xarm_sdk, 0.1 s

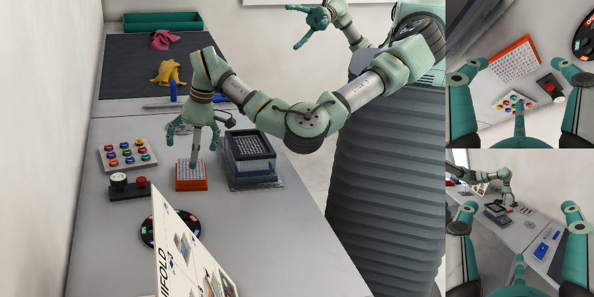R 397 -209 290, 38 92 -7, 87 -39 -30, 142, tips 0 -82 147, 71 41 147, -71 41 147. L 550 424 96, 15 6 -99, -41 91 -1, 115, tips 0 66 147, 57 -33 147, -57 -33 147. Base. Camera 152 1350 683, 28 -82 -50, -94 -33 2
right.set_servo_cartesian([396.6, -209.1, 289.8, -103.1, -71.9, -10.1])
right.set_gripper_position(850)
right.move_thumb(0.0, -81.8, 146.7)
right.move_index(70.7, 40.8, 146.7)
right.move_middle(-70.7, 40.8, 146.7)
left.set_servo_cartesian([549.8, 424.4, 96.2, -179.6, 9.2, -155.6])
left.set_gripper_position(689)
left.move_thumb(0.0, 65.5, 147.1)
left.move_index(56.7, -32.6, 146.8)
left.move_middle(-57.0, -33.0, 147.1)
base.move(0.0, 0.0, 0.0)

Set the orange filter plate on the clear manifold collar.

right.set_servo_cartesian([396.9, -209.2, 289.7, -103.1, -72.0, -10.1])
left.set_servo_cartesian([554.4, 425.5, 74.4, -180.0, 0.8, -156.2])
left.set_gripper_position(650)
left.move_thumb(0.0, 61.5, 147.1)
left.move_index(53.6, -30.6, 146.8)
left.move_middle(-54.0, -31.0, 147.1)
